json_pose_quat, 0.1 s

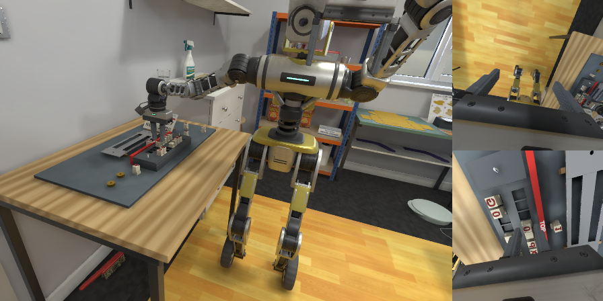R 213 -498 86, 0 0 -100, -2 -100 0, 26. L 458 83 464, 0 0 -100, 0 -100 0, 110. Base. Camera 1000 20 491, -87 -24 -43, -31 95 9
{"right": {"position": [0.213, -0.498, 0.086], "rotation": [0.001, -1.000, 0.008, 0.001], "gripper": 0.026}, "left": {"position": [0.458, 0.083, 0.464], "rotation": [0.000, 1.000, 0.000, 0.000], "gripper": 0.110}, "base": [0.000, 0.000, 0.000]}

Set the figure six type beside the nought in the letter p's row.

{"right": {"position": [0.203, -0.502, 0.095], "rotation": [0.001, -0.995, 0.102, 0.001], "gripper": 0.030}}
